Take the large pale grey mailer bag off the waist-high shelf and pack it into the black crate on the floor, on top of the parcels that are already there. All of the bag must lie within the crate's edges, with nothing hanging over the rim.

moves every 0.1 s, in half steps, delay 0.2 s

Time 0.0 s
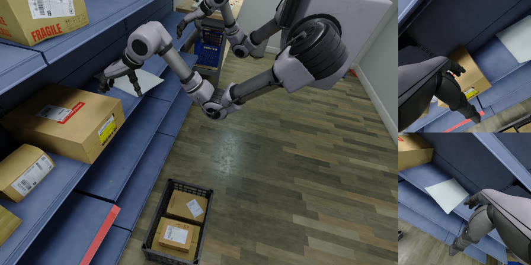C546 R502600506500600500403500523096t515488623i526605624m505606625r484606622l460602603e573612526 L448610405500600500597500477096t515512623i526395624m505394625r484394622l460398603e532613399

hold
L490506502502504510500t500497501i500503501m500504500r500504500l501503501
L476518505506510523500t500493501i499507501m500507500r501507500l501505503
L471524504510514531500t500490501i499510501m500510500r501510500l502507503
L471522504511514534500t500489500i499510500m500511500r501510500l501506503
L476516505510512537500t500490500i499510500m500511500r501511500l501505502
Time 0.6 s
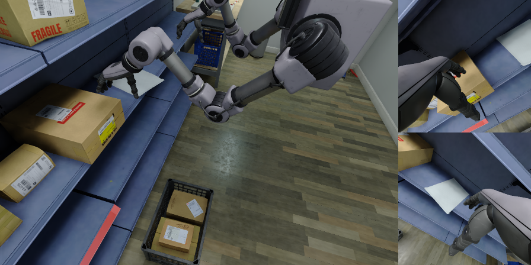C546 R502600506500600500403500523096t515488623i526605624m505606625r484606622l460602603e573612526 L444613406487599504595514471089t515505624i525402626m505401625r485401622l461403606e536617396

L479512503512510536500t500490500i499510500m500511500r501511500l501506502
L486508502512510536500t500489500i499510500m500511500r501511500l502508502
L489504501513508538500t500488500i499510500m500511500r501511500l502509502
L495502498516506539500t500494500i500501500m500501500r500505500l502508501
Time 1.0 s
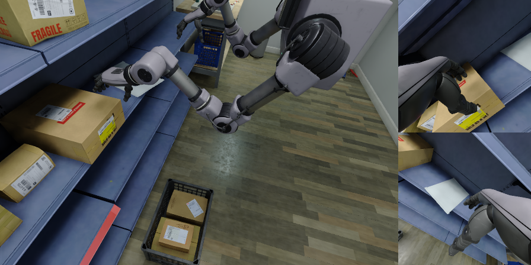C546 R502600506500600500403500523096t515488623i526605624m505606625r484606622l460602603e573612526 L439615407463592514585540466063t515492624i524415626m505415625r486415622l463411609e544623390

L502498495517504536500t501480497i499509499m500505499r500504500l502508500
L507494490516504535500t500501500i500502500m500502500l500501500
L509490487517502536500t500501500i500504500m500504500r500503500l500502500
L514488483517500536500t499506501l500502500
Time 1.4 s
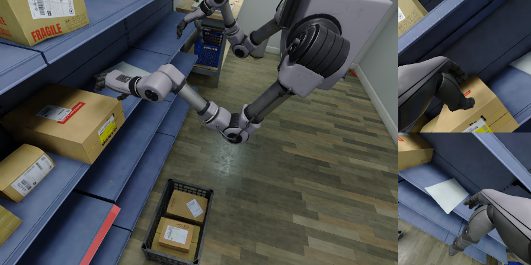C546 R502600506500600500403500523096t515488623i526605624m505606625r484606622l460602603e573612526 L437615407443579524572562468042t516478623i523422625m505420625r486421622l465421609e552628384

L521484479517498536500r500501500
L518488483514496526500m500501500
L507496492508498512500
hold
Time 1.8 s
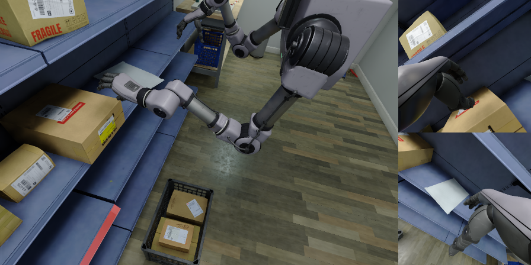C546 R502600506500600500403500523096t515488623i526605624m505606625r484606622l460602603e573612526 L440611403425559531554581477045t515483624i523423626m505423625r487423622l465422609e562631377

hold
hold
B499497499
L500500500 B498488498
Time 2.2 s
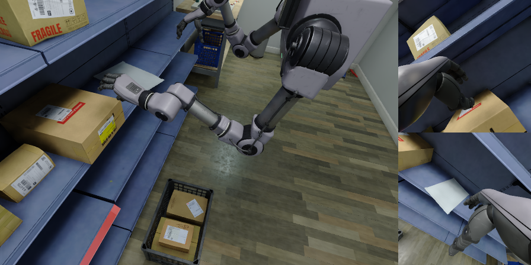C546 R502600506500600500403500523096t515488623i526605624m505606625r484606622l460602603e573612526 L440611403423556532551583479045t515483624i523423626m505423625r487423622l466422609e565632375

B496475495
B494463493
B492453490
B490444489
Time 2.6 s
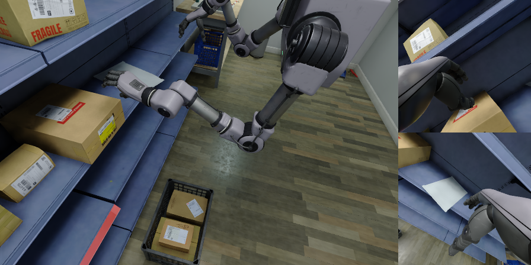C546 R506600512500600500403500524096t515488623i526605624m505606625r484606622l460602603e575612530 L443610410424556533551583478045t515483624i523423626m505423625r487423622l466422609e566632380

B489438487
B489436487
B488434487
L500500500 B489436487
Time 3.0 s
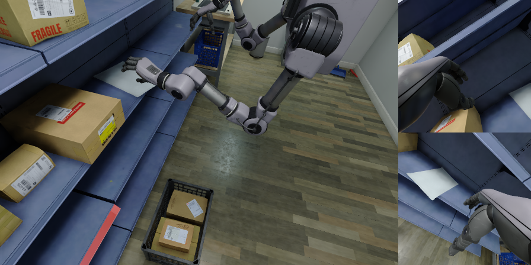C546 R519600538500600500404500527096t515488623i526605624m505606625r484606622l460602603e588612552 L452611438425556536551583476045t515483624i523423626m505423625r487423622l466422609e574632402

B489440488
B491447489
B492455491
B494466493
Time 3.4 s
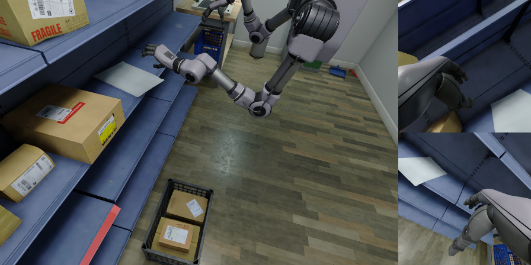C546 R535600569500600500405500531096t515488623i526605624m505606625r484606622l460602603e607612583 L465611472427556538550583474045t515483624i523423626m505423625r487423622l466422609e586632434

B496478495
B498490498
hold
hold
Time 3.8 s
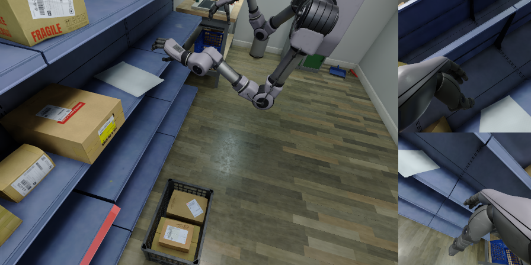C546 R542600580500600500406500533096t515488623i526605624m505606625r484606622l460602603e614612593 L470611484427556540549583474045t515483624i523423626m505423625r487423622l466422609e591632444

hold
hold
hold
hold
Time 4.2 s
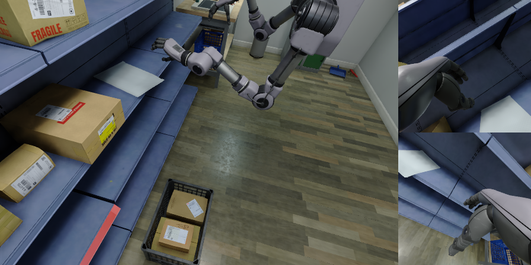C546 R542600579500600500406500533096t515488623i526605624m505606625r484606622l460602603e614612592 L470610483427556540549583474045t515483624i523423626m505423625r487423622l466422609e591632443

hold
R500504500 L500504500
R500514500e500514500 L500514500e500514500
R500526500e498526501 L500526500e500528500
R500536500e498538501 L500536500e498540501
R500544500e502542499 L500544500e500542500
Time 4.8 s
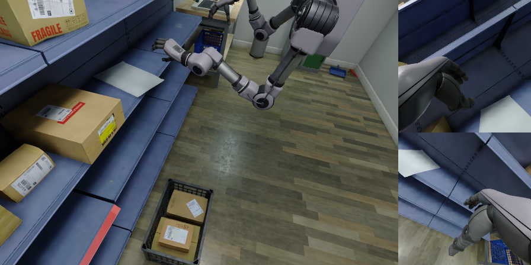C546 R542601579500600500406500533096t515488623i526605624m505606625r484606622l460602603e614613592 L470612483427556540549583474045t515483624i523423626m505423625r487423622l466422609e591633443

R500554500e508548498 L500554500e504544498
R500552500e507548497 L500554500e504544498
R500546500e504544498 L500546500e502544499
R500542500e500542500 L500540500e500542500
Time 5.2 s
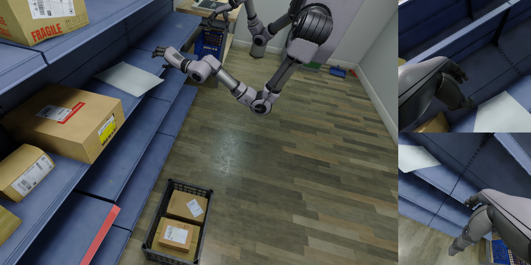C546 R542612579500600500405500533096t515488623i526605624m505606625r484606622l460602603e615625592 L470623483427556540549583474045t515483624i523423626m505423625r487423622l466422609e591644443

R500542500e500542500 L500542500e500542500
R502542499e498542501 L500542500e500544500
R500540500e498542501 L500540500e498542501
R500542500e500542500 L500542500e500542500
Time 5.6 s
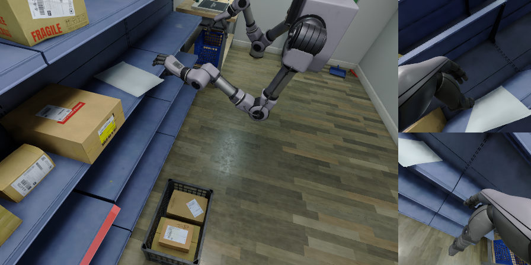C546 R542621579500600500406500533096t515488623i526605624m505606625r484606622l460602603e615634592 L470632483427556540549583474045t515483624i523423626m505423625r487423622l466422609e592653443

R500542500e500542500 L500542500e500542500
R500540500e500542500 L500540500e500542500
R500540500e498542501 L500540500e500542500
R500544500e500544500 L500544500e500544500
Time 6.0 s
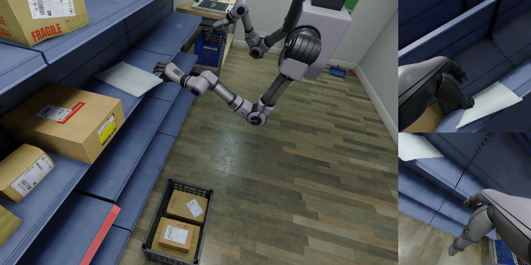C546 R542629579500600500406500533096t515488623i526605624m505606625r484606622l460602603e615641592 L470640483427556540549583474045t515483624i523423626m505423625r487423622l466422609e592659443

R500544500e500544500 L500544500e500544500
R500542500e500542500 L500542500e500544500
R500542500e500542500 L500542500e500542500
R500542500e500542500 L500542500e500542500
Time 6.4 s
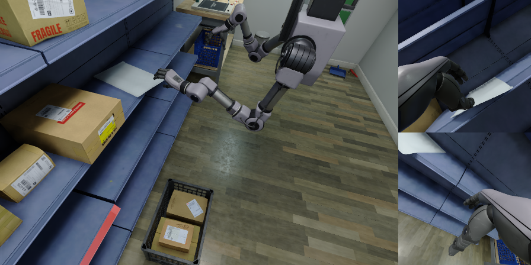C546 R542638579500600500405500533096t515488623i526605624m505606625r484606622l460602603e615650592 L470649483427556540549583474045t515483624i523423626m505423625r487423622l466422609e592669443

R500536500e496540502 L500536500e498542501
R500526500e490532502 L500526500e495538503
R500514500e493520503 Le496524502
L500504500
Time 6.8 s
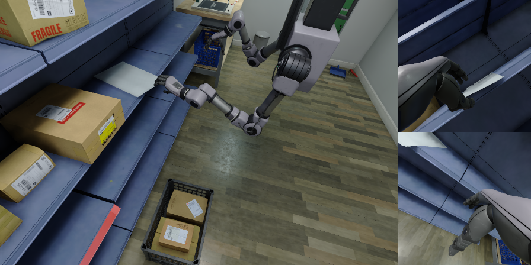C546 R542647579500600500406500533096t515488623i526605624m505606625r484606622l460602603e615658592 L470657483427556540549583474045t515483624i523423626m505423625r487423622l466422609e591677443

hold
hold
hold
hold
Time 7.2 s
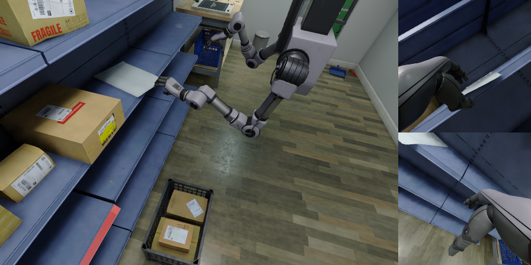C546 R542648579500600500405500533096t515488623i526605624m505606625r484606622l460602603e614661593 L470659483427556540549583474045t515483624i523423626m505423625r487423622l466422609e591680443

L467504520
L437508536
L431504541
L443502533t500499500i500502500m500501500r500502500l500501500
